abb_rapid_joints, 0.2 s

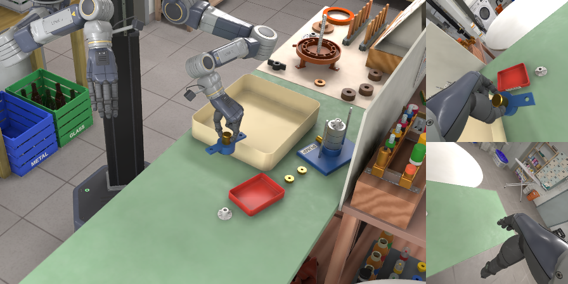R joints 17 100 -61 77 61 -100 52, 574 -56 394, 0 0 -100, 100 0 0, 96, tips 15 -12 123, 21 106 124, 4 106 125, -13 107 122, -28 104 102. L joints 54 76 -87 106 40 -100 92, 501 289 171, 0 0 -100, -67 -74 0, 13, tips 15 -27 124, 16 -66 125, 6 -45 63, -10 -42 56, -22 -42 50. Torso joints 593. Base. Camera 1816 -83 1268, -75 19 -64, 21 98 5
T_ROB_R: MoveAbsJ [17.0,99.6,-61.0,77.4,60.5,-99.9,52.0], vmax, fine, tool0;
T_ROB_R: g_MoveTo 96.0;
T_ROB_R: Set_thumb [15.0,-12.0,123.1];
T_ROB_R: Set_index [21.1,105.6,124.2];
T_ROB_R: Set_middle [4.0,106.3,125.3];
T_ROB_R: Set_ring [-12.5,106.7,121.6];
T_ROB_R: Set_little [-28.1,104.4,102.2];
T_ROB_L: MoveAbsJ [53.8,76.0,-86.7,105.6,40.0,-100.4,92.5], vmax, fine, tool0;
T_ROB_L: g_MoveTo 13.2;
T_ROB_L: Set_thumb [15.2,-27.3,124.2];
T_ROB_L: Set_index [15.7,-66.0,125.4];
T_ROB_L: Set_middle [6.4,-45.1,63.1];
T_ROB_L: Set_ring [-10.4,-42.4,55.7];
T_ROB_L: Set_little [-22.0,-42.1,50.5];
Set_torso [592.8];
Set_base [0.0,0.0,0.0];

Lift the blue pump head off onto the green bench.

T_ROB_R: MoveAbsJ [17.0,99.6,-61.0,77.5,60.5,-100.0,52.0], vmax, fine, tool0;
T_ROB_L: MoveAbsJ [53.4,70.8,-93.1,103.3,33.6,-95.7,95.4], vmax, fine, tool0;
T_ROB_L: g_MoveTo 0.0;
T_ROB_L: Set_thumb [17.0,-49.1,116.7];
T_ROB_L: Set_index [19.1,-42.7,116.8];
T_ROB_L: Set_ring [-10.6,-42.6,55.5];
T_ROB_L: Set_little [-21.6,-42.1,50.4];
Set_base [0.1,0.1,0.0];
